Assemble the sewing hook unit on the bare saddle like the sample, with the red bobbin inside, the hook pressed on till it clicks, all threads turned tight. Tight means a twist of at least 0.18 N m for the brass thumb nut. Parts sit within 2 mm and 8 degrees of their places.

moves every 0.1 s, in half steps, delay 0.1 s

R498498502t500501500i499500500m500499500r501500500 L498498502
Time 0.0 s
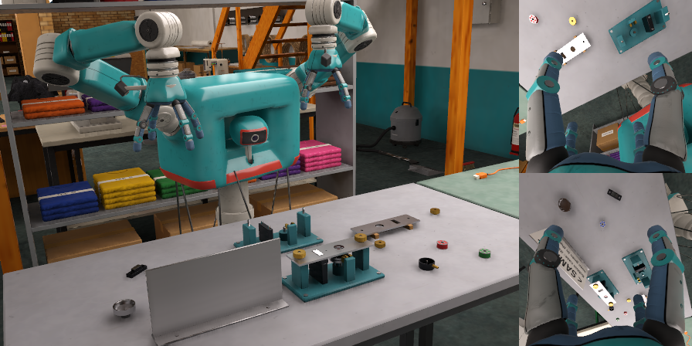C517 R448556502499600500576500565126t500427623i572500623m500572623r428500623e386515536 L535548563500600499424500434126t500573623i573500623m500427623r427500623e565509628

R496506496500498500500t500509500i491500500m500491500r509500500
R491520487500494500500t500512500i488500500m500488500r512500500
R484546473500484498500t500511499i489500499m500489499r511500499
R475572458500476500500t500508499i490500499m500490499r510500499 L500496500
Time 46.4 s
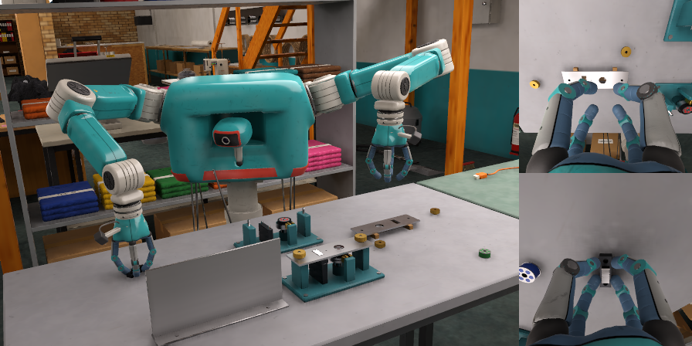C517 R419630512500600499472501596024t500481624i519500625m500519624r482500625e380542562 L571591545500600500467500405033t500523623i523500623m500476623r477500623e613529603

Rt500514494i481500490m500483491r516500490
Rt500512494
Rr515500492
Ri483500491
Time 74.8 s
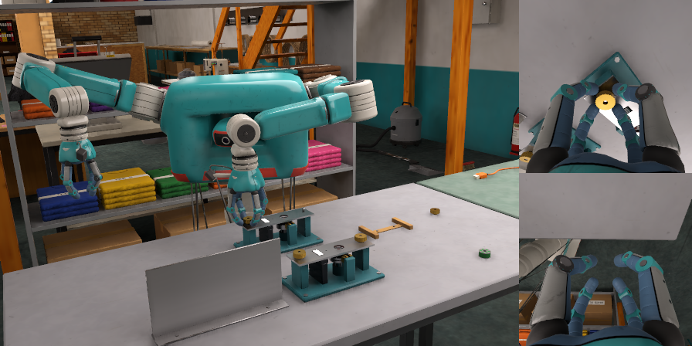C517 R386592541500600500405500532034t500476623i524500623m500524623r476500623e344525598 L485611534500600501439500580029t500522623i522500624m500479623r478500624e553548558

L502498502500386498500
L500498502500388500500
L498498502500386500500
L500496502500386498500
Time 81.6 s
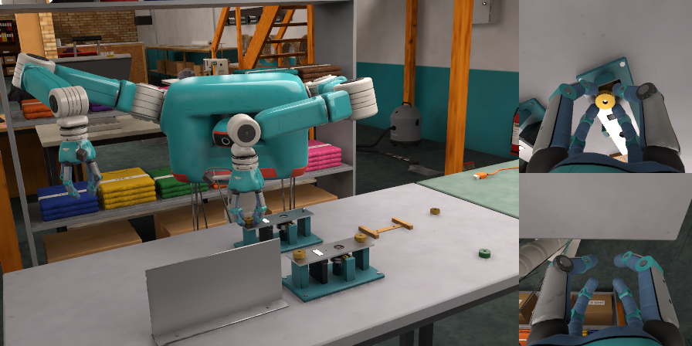C517 R386592541500600500405500532034t500476623i524500623m500524623r476500623e344525598 L485611534500600500418500557029t500522623i522500623m500479623r478500623e553547558

L498498504500386498500
L500496502500386498500
L500496502500388500500
L500498502498388500500
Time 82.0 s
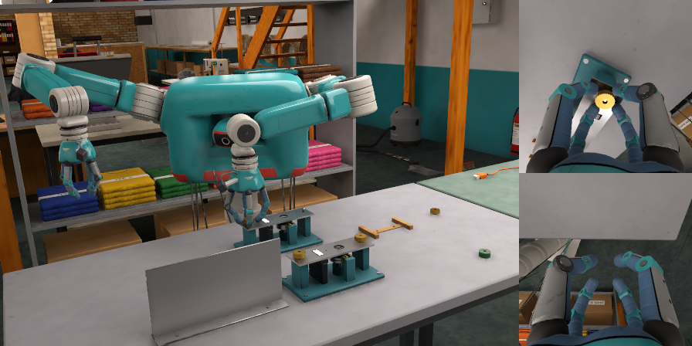C517 R386592541500600500405500532034t500476623i524500623m500524623r476500623e344525598 L485611534500600500403500475029t500522623i522500623m500479623r478500623e552545558

L500498502500386498500
L500498502500386498500
L500498502500386500500e498484502
L500496502500386500500
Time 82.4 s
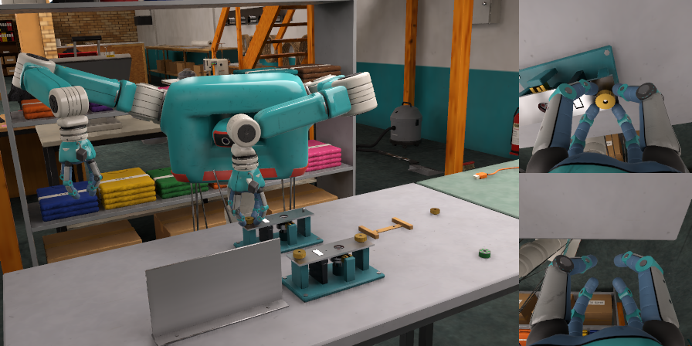C517 R386592541500600500405500532034t500476623i524500623m500524623r476500623e344525599 L485611534500600500454500411029t500522623i522500623m500479623r478500623e552544558

L500496500500386498500
L500498502500386498500
L500496502498386498500
L502498502498386500500
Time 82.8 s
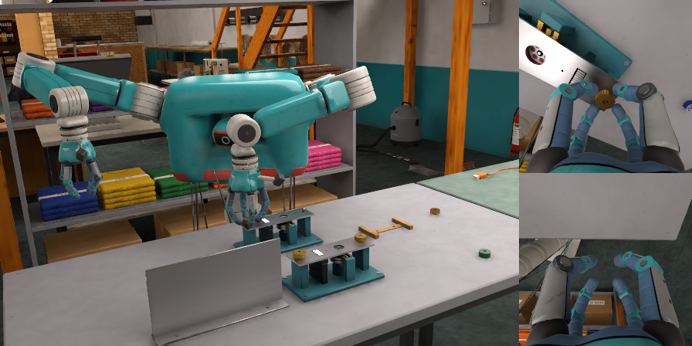C517 R386592541500600500405500532034t500476623i524500623m500524623r476500623e344525598 L485611534500600500537500407029t500522623i522500623m500479623r478500623e551541558

L500498502500386500500
L500496502500386500500
L500496502500394500500
L500498502500434500500
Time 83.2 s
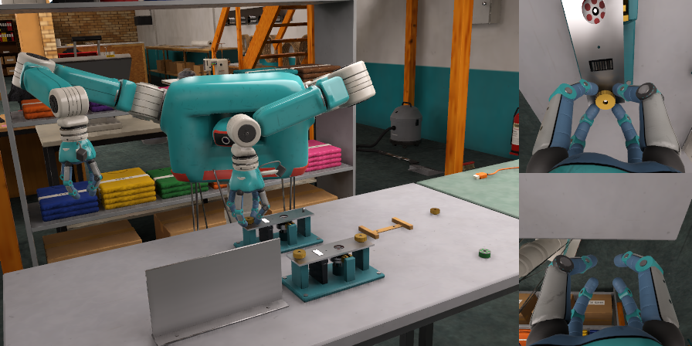C517 R386592541500600500405500532034t500476623i524500623m500524623r476500623e344525598 L485611534500600500595500467029t500522623i522500623m500479623r478500623e550538559

hold
L500496502500496500500
hold
hold
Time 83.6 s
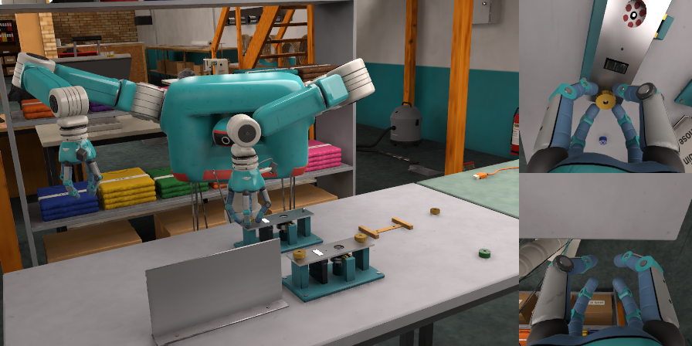C517 R386592541500600500405500532034t500476623i524500623m500524623r476500623e344525598 L485611534500600500600500497029t500522623i522500623m500479623r478500623e550537559

L500498500500518500500t500497500i497500500m500503500r504500500
L500498500500538500500t500490500i490500500m500509500r505500500
L500498502500570500500r505500500
L500496502500598500500t500501500i495500500m500502500r505500500
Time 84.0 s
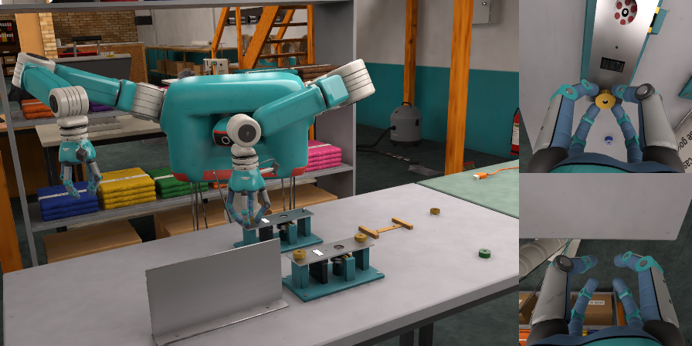C517 R386592541500600500405500532034t500476623i524500623m500524623r476500623e344525598 L485611534500600500599500483024t500518623i519500623m500481623r481500623e550538559

L500498502500612500500t500498499m500503499r502500499
L500500502500616500500t500491496i490500495m500511495r510500495
L500498502500616502500t500485494i482500490m500518491r517500491
L500498502500614502500t500483491i478500486m500522487r521500488
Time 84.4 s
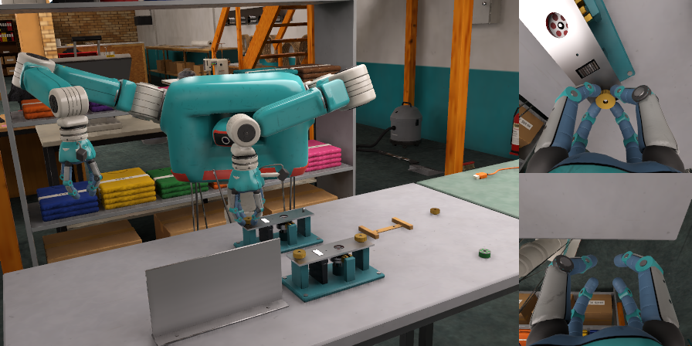C517 R386592541500600500405500532034t500476623i524500623m500524623r476500623e344525598 L485611534500600500557500418021t500517623i517500624m500483624r483500623e551540558

L500498502500616500500i478500487m500522487
L500496502500616500500i479500488
L500496502500616502500t500485492
L500496502500614502500e502502500
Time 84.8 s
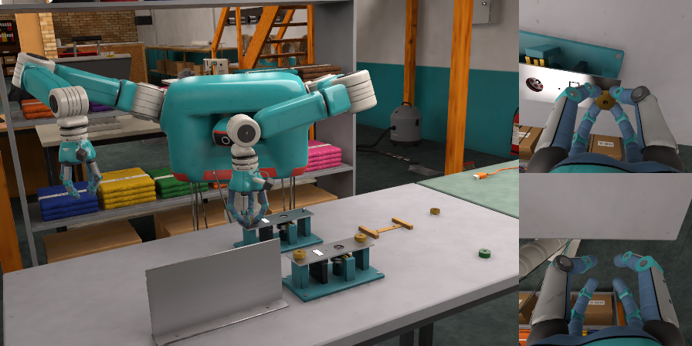C517 R386592541500600500405500532034t500476623i524500623m500524623r476500623e344525598 L485611534500600500475500403019t500516623i516500623m500484623r483500623e552543558

L500496502500614500500
L500496502500616500500
L500496502500616502500
L500496502500616502500
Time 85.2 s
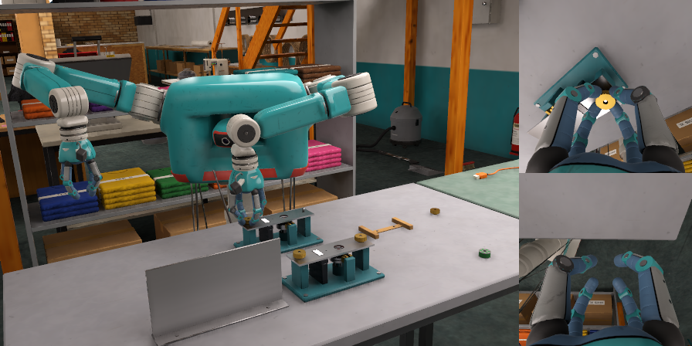C517 R386592541500600500405500532034t500476623i524500623m500524623r476500623e344525599 L485611534500600500410500456019t500516623i516500623m500484623r483500623e552545558

L500498502500616500500
L500498502500614500500
L500496502500614502500
L500496502500616502500
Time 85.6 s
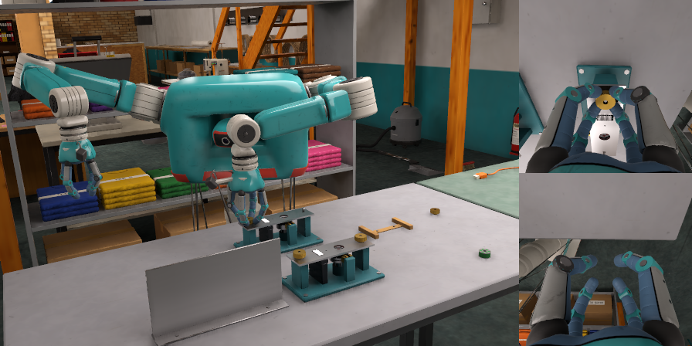C517 R386592541500600500405500532034t500476623i524500623m500524623r476500623e344525599 L485611534500600500408500540019t500516623i516500623m500484623r483500623e553547558

L500498502500616500500
L500498502500616500500t500489494i486500493m500516492r514500493
L500496502500614500500
L500496502500616502500
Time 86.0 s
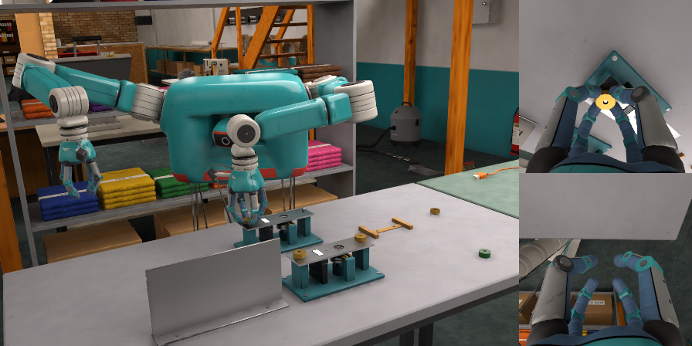C517 R386592541500600500405500532034t500476623i524500623m500524623r476500623e344525599 L485611534500600500471500596019t500516623i516500623m500484623r483500623e553549558

L500498502500616502500
L500498502500616500500
L500496502500616500500
L500496502500606500500
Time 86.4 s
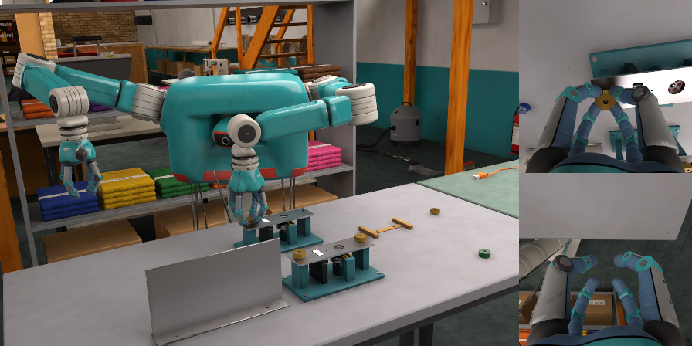C517 R386592541500600500405500532034t500476623i524500623m500524623r476500623e344525599 L485611534500600500563500578019t500516623i516500623m500484623r483500623e553551557

L500498502500566500500
L500498502500524500500
hold
hold
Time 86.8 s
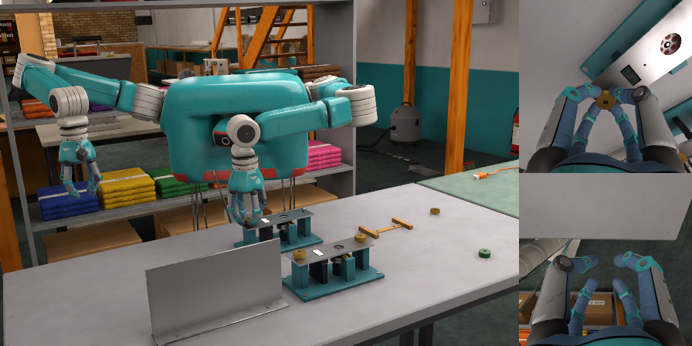C517 R386592541500600500405500532034t500476623i524500623m500524623r476500623e344525599 L485611534500600500588500547019t500516623i516500623m500484623r483500623e553551557

L500496502500498500500t500494498i492500497m500508497r507500497
L500496502500492500500t500501500i499500500m500501500r501500500
L500498502500476500500t500502500i501500500m500499500r499500500
L500498502500456500500t500502500i503500500m500497500r498500500e498494500
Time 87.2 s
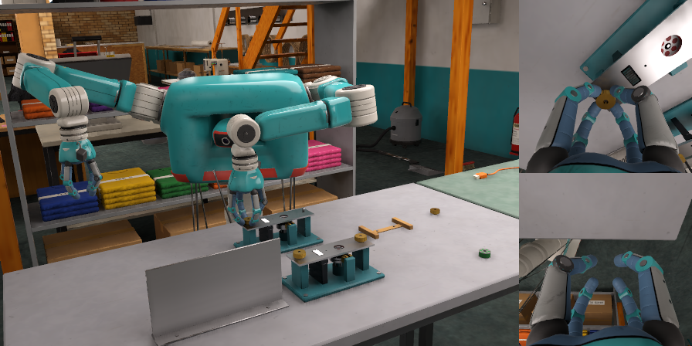C517 R386592541500600500405500532034t500476623i524500623m500524623r476500623e344525599 L485611534500600500586500551022t500518624i517500624m500483624r482500623e553551557

L500498502500428500500t500503499i504500499m500496499r497500499
L500498500498402500500r497500499
L502498500500390498500t500502500
L502496502500386498500r499500500
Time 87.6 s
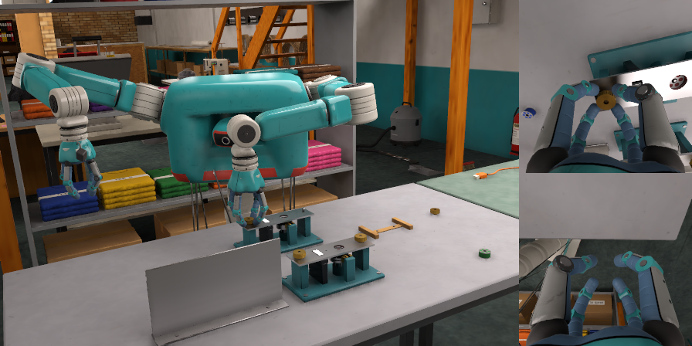C517 R386592541500600500405500532034t500476623i524500623m500524623r476500623e344525598 L485611534500600500542500591028t500521623i521500623m500479623r479500622e553550557

L500496502500386500500
L500498502500386500500r500500501
L500498502500386498500
L500496502500386498500e500488500
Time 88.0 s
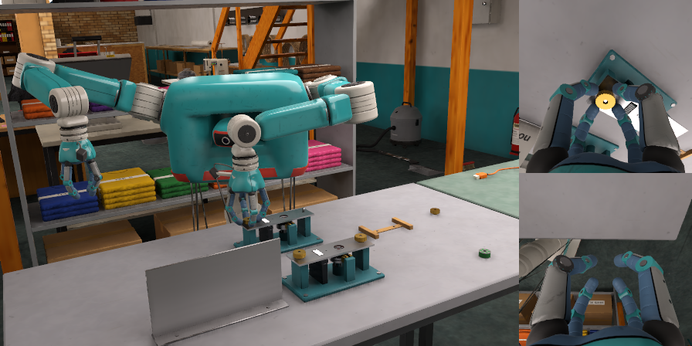C517 R386592541500600500405500532034t500476623i524500623m500524623r476500623e344525598 L485611534500600501459499591030t500522623i521500623m500478623r478500623e553549558

L500496502498386500500
L500496502498386500500
L500498502500386500500
L500498500500386500500
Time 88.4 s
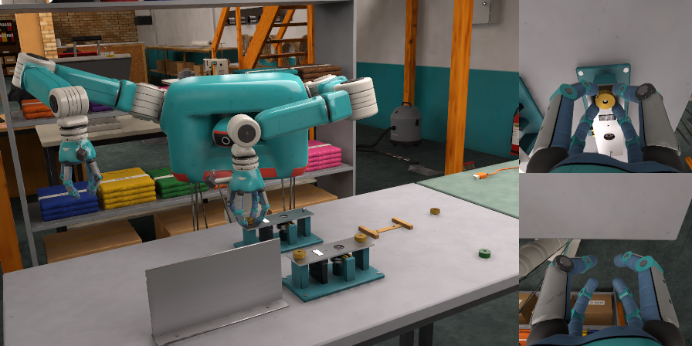C517 R386592541500600500405500532034t500476623i524500623m500524623r476500623e344525598 L485611534500600500404500529030t500522623i521500623m500478623r478500623e553547558

L500498500500386498500
L500496502500386498500
L500496504500386500500e498484502
L500498502500386500500
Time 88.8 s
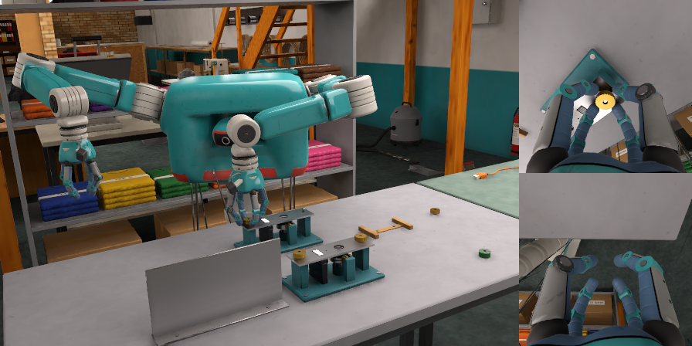C517 R386592541500600500405500532034t500476623i524500623m500524623r476500623e344525598 L485611534500600500415500447030t500522623i521500623m500478623r478500623e552546558

L500498502500386498500
L500496502500386498500
L500496502498386500500
L500498502498386500500
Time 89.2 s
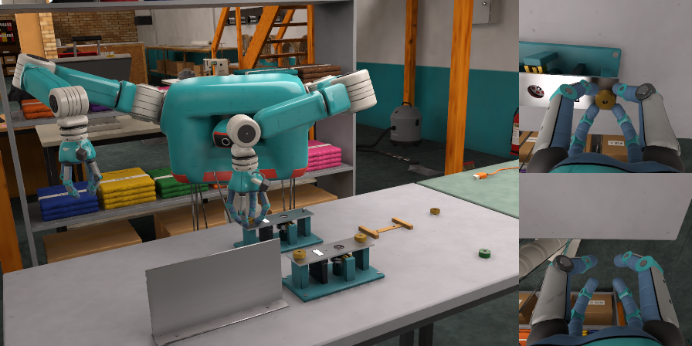C517 R386592541500600500405500532034t500476623i524500623m500524623r476500623e344526599 L485611534500600500484500401030t500522623i521500623m500478623r478500623e552543558

L500498502500386500500
L500498502502386498500
L500496502500386498500
L500496502500386500500
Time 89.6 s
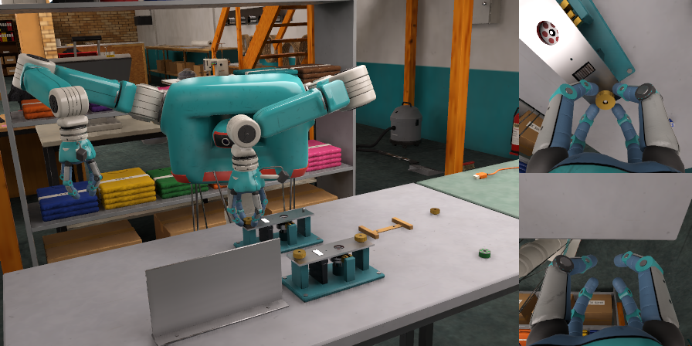C517 R386592541500600500405500532034t500476623i524500623m500524623r476500623e344526599 L485611534500600500565500424030t500522623i521500623m500478623r478500623e551540558

L502498502500386500500
L502498500500394498500
L500496502500434498500
L498496502500476500500
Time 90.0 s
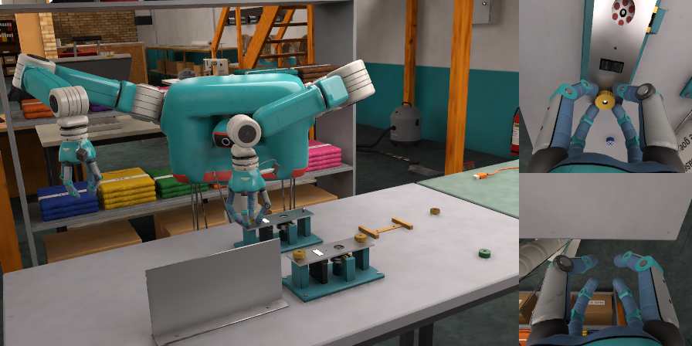C517 R386592541500600500405500532034t500476623i524500623m500524623r476500623e344526599 L485611534500600500600500491030t500522623i521500623m500478623r478500623e550538559

L500498502
hold
hold
hold
L500496502498516500500t500494500i492500501m500508501r505500500
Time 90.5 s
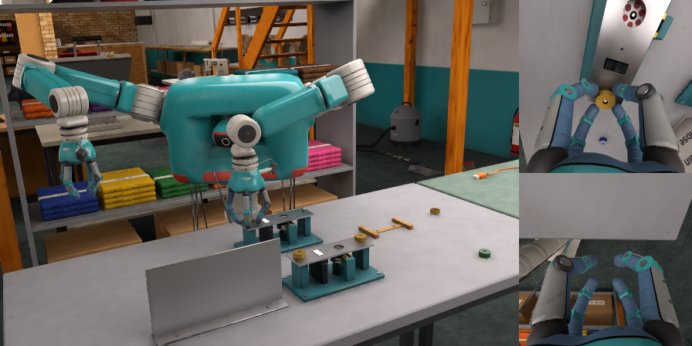C517 R386592541500600500405500532034t500476623i524500623m500524623r476500623e344526599 L485611534500600500600500496030t500522623i521500623m500478623r478500623e550537559

L500496502498538500500i491500501m500510501
L500496502500570500500t500494500i495500500m500505500r506500500
L500498502500598500500t500499500i499500499r506500500
L500498500500610502500t500493497i489500495m500511495r509500496
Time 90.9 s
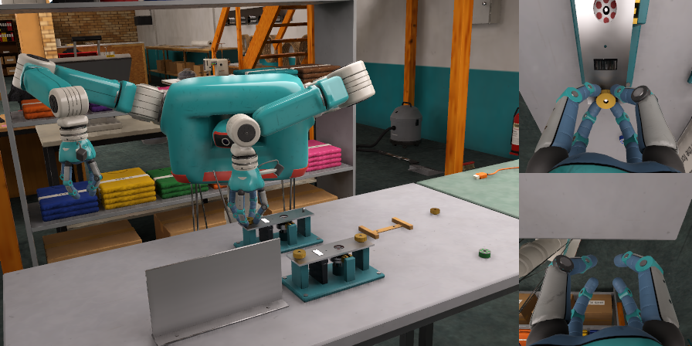C517 R386592541500600500405500532034t500476623i524500623m500524623r476500623e344526599 L485611534500600500591500458022t500518624i518500625m500482625r482500624e550538559

L500498502500614502500t500488494i481500491m500519491r515500492
L500498502500616500500t500487493i480500490m500519490r515500491
L500498502500616500500t500488494i482500491m500518491
L500496502500614500500
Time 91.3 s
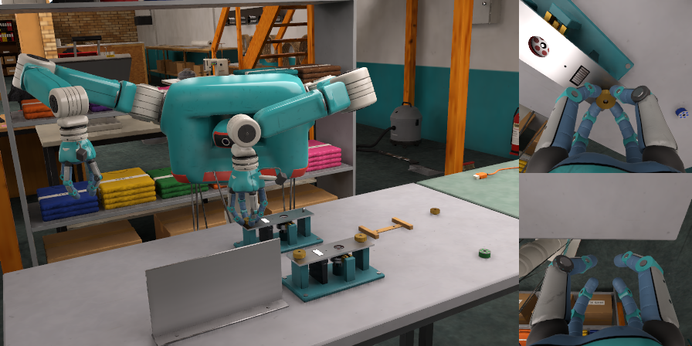C517 R386592541500600500405500532034t500476623i524500623m500524623r476500623e344526599 L485611534500600500518500402019t500517623i516500624m500484624r483500623e552542558

L500496502500614502500
L500498502500616502500e500506498
L500496502500616502500
L500496502500616500500
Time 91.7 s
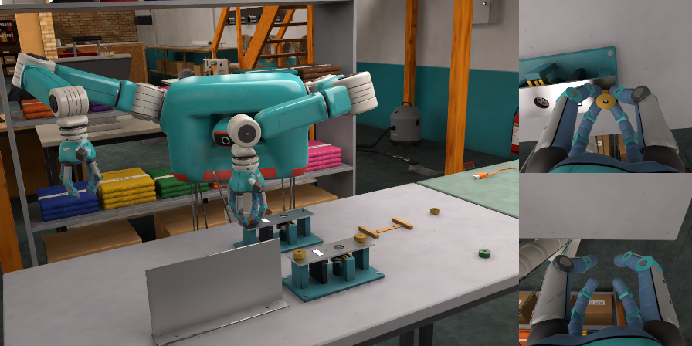C517 R386592541500600500405500532034t500476623i524500623m500524623r476500623e344525599 L485611534500600500446500416020t500517623i516500624m500484624r483500623e552544558

L500498502500616500500
L500496502500614502500
L500496502500614502500
L500498502500614502500
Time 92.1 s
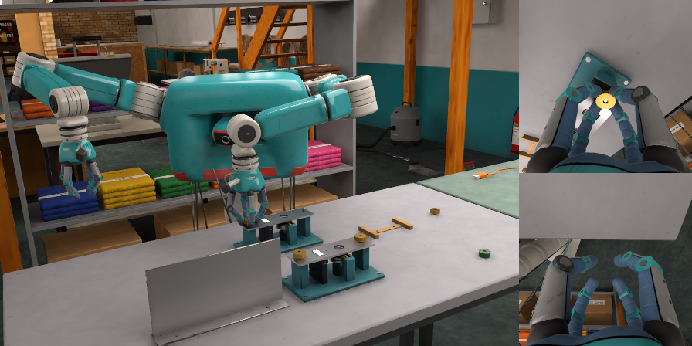C517 R386592541500600500405500532034t500476623i524500623m500524623r476500623e344525598 L485611534500600500401500486019t500517623i516500624m500484624r483500623e552546558

L500496502500616500500
L500496502500616500500
L500498502500616500500
L500496502500616502500
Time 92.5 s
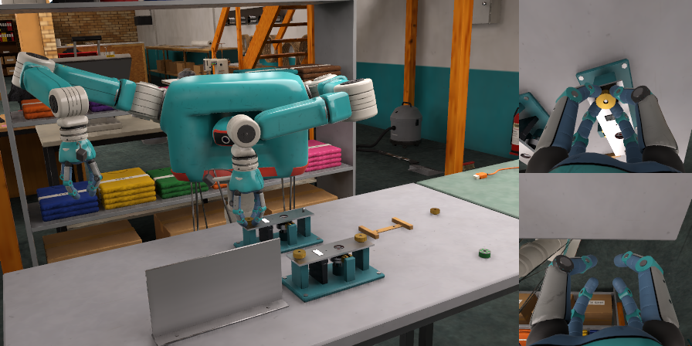C517 R386592541500600500405500532034t500476623i524500623m500524623r476500623e344525598 L485611534500600500425500567019t500517623i516500624m500484624r483500623e553547558

L500496502502614502500
L500498502500614500500
L500498502500614500500
L500496502500616500500
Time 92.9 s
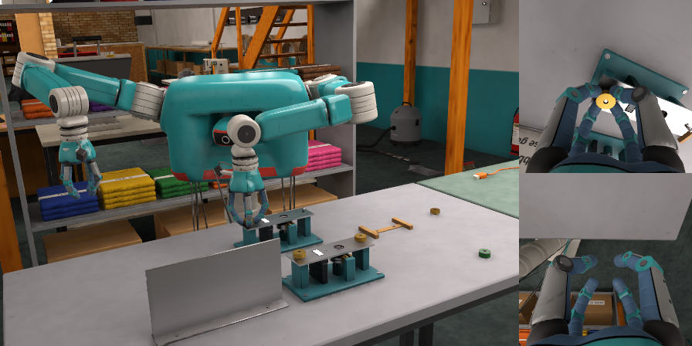C517 R386592541500600500405500532034t500476623i524500623m500524623r476500623e344525598 L485611534500600500502500600019t500517623i516500624m500484624r483500623e553549558

L500498502500616500500
L500498502500616500500
L500496502500606500500
L500496502500566500500
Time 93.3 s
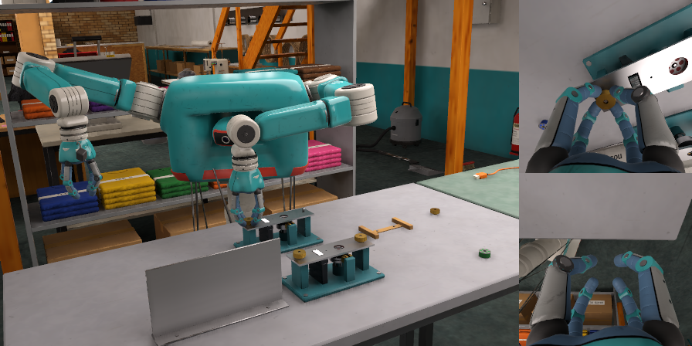C517 R386592541500600500405500532034t500476623i524500623m500524623r476500623e344525598 L485611534500600500577500564019t500517623i516500624m500484624r483500623e553550557

L500498502500524500500
hold
hold
L500496502500496500500t500491496i487500494m501514494r511500495
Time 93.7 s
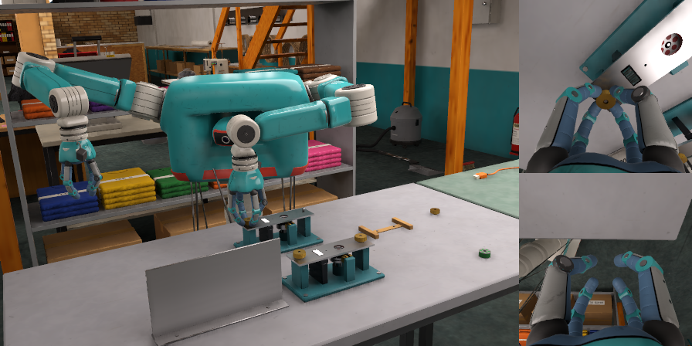C517 R386592541500600500405500532034t500476623i524500623m500524623r476500623e344525598 L485612534500600500588500548019t500517623i516500624m500484624r483500623e553551557

L500496502500490500500t500497498i495500498m500505498r504500498
L500496502500476500500t500501500i501500500m500499500r499500500
L500498502500458500500t500502500i502500500m500498500r498500500
L500498502500428500500t500503500i503500500m500497500r497500500
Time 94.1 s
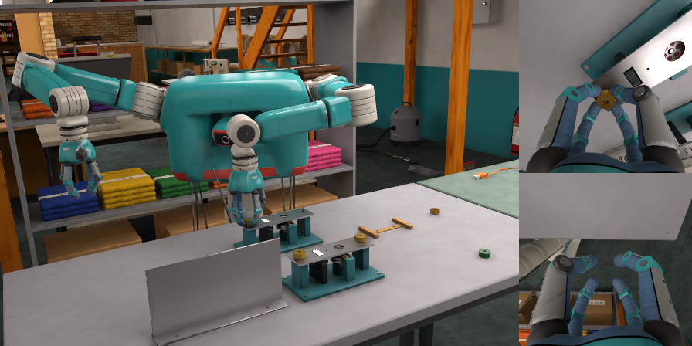C517 R386592541500600500405500532034t500476623i524500623m500524623r476500623e344525598 L485611534500600500581500559023t500518624i518500624m500482624r481500623e553551557

L502498502500402500500t500504500i504500500m500496500r496500500
L502496502500390498500i504500500m500495499r496500500
L502496502500386498500t500501500r499500500e498488500
L500498500500386498500i501500500m500499499
